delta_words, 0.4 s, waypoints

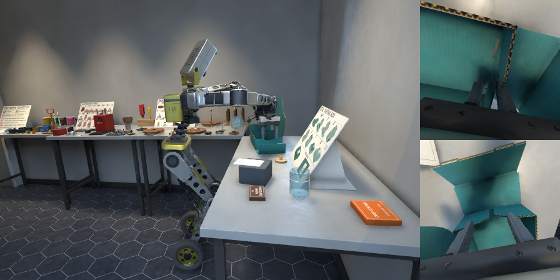R 328 335 1407, 1 100 0, -100 1 4, 64. L 348 384 1647, 19 98 -1, 6 0 100, 24. Base. Camera 418, -1 23 97, 100 6 0

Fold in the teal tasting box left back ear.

R left 2 down 14 tipleft 1 open 2 L right 2 up 46 away 3 tipleft 2 B500500500
